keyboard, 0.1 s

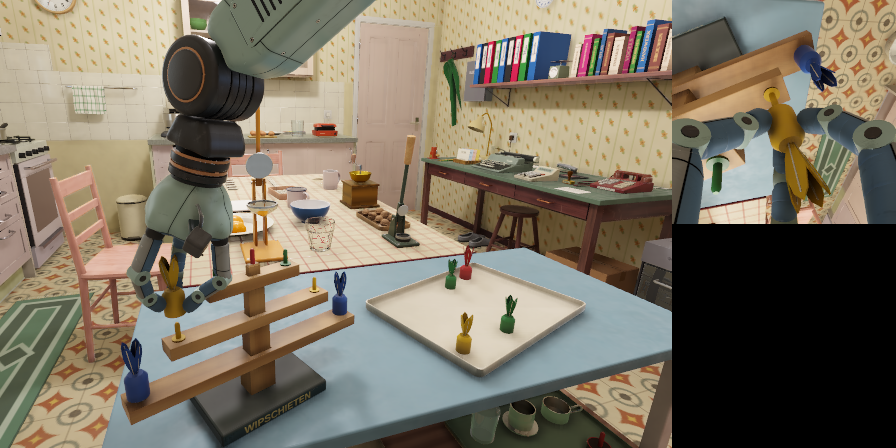R -188 220 425, -27 96 3, -96 -27 12, 21, tips 0 -19 145, 16 10 146, -15 9 146. Base. Camera 1177, 0 29 96, 100 -2 0

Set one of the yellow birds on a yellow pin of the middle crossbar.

> d1 f5 x15
